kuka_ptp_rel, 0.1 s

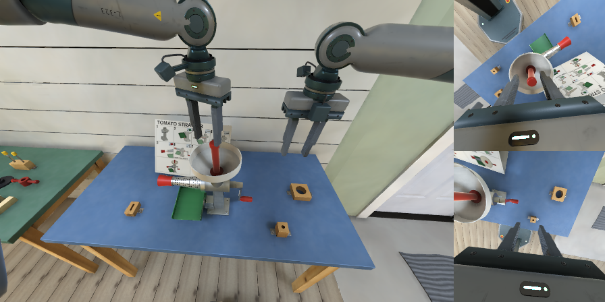R joints 116 39 -95 114 113 -90 -109, 513 -161 389, 0 3 -100, 6 -100 -3, 50. L joints 132 27 -111 110 -56 79 47, 511 94 423, 2 -1 -100, 43 90 0, 58. Torso joints 734. Base. Camera 142 6 689, 76 7 -64, 9 -100 0

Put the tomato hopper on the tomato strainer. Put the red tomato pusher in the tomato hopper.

R: PTP_REL {A1 -0.06, A2 0.01, A3 -0.03, A4 -0.09, A5 -0.04, A6 0.00, A7 -0.10}
L: PTP_REL {A1 1.11, A2 1.01, A3 0.38, A4 1.85, A5 0.78, A6 0.15, A7 0.83}
